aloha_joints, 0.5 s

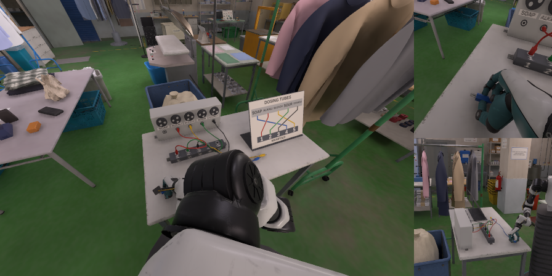R joints -39 14 125 -15 -50 83, 278 -300 832, 35 30 -89, 58 -81 -5, 1, tips 17 35 106, 19 58 107, 6 44 68, -10 40 61, -21 40 55. Torso joints 408. Base. Head -76 46. Camera 12 -82 1512, 17 -67 -72, -97 -25 1
[-0.673, 0.239, 2.182, -0.265, -0.871, 1.445, 0.01, 0.017, 0.035, 0.106, 0.019, 0.058, 0.107, 0.006, 0.044, 0.068, -0.010, 0.040, 0.061, -0.021, 0.040, 0.055, 0.408, 0.000, 0.000, 0.000, -1.320, 0.801]

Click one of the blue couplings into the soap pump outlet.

[-0.688, 0.284, 2.293, -0.236, -0.973, 1.451, 0.00, 0.019, 0.043, 0.101, 0.020, 0.049, 0.103, 0.006, 0.044, 0.063, -0.010, 0.040, 0.057, -0.021, 0.040, 0.052, 0.408, 0.000, 0.000, 0.000, -1.320, 0.801]
